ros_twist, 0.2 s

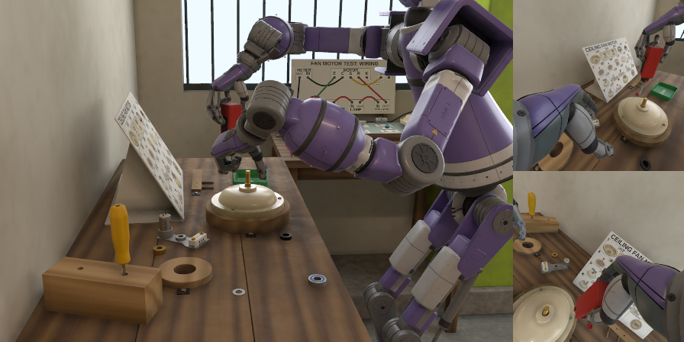R 538 -19 244, -3 5 -100, 98 21 -2, 39, tips 12 12 124, 21 63 125, 7 69 125, -10 43 55. L 517 255 187, -24 -44 -87, -87 48 0, 47, tips 16 -4 124, 15 -89 126, 6 -43 74, -10 -40 66. Base. Camera 574 1307 509, -8 -95 -29, -100 8 1

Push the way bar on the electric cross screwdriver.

right_twist: {linear: {x: -0.001, y: 0.001, z: -0.017}, angular: {x: 0.00, y: 0.00, z: 0.00}}
right_gripper: {position: 0.022}
right_thumb: {thumb_x: 0.000, thumb_y: 0.000, thumb_z: 0.000}
right_index: {index_x: 0.002, index_y: 0.009, index_z: 0.008}
right_middle: {middle_x: -0.005, middle_y: -0.004, middle_z: 0.000}
right_ring: {ring_x: 0.000, ring_y: 0.000, ring_z: 0.000}
left_twist: {linear: {x: 0.000, y: 0.000, z: 0.000}, angular: {x: 0.00, y: 0.00, z: 0.00}}
left_gripper: {position: 0.047}
left_thumb: {thumb_x: 0.000, thumb_y: 0.000, thumb_z: 0.000}
left_index: {index_x: 0.000, index_y: 0.000, index_z: 0.000}
left_middle: {middle_x: 0.000, middle_y: 0.000, middle_z: 0.000}
left_ring: {ring_x: 0.000, ring_y: 0.000, ring_z: 0.000}
cmd_vel: {linear: {x: 0.000, y: 0.000}, angular: {z: 0.00}}
